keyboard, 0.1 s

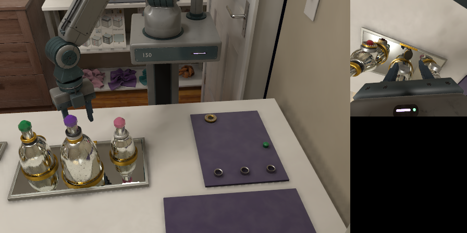R -281 638 756, 2 100 -2, 83 0 55, 55. Base. Camera 769, 0 63 77, 100 0 0

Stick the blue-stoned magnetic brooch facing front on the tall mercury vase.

> d1 f11 w1 k3 e2 l2
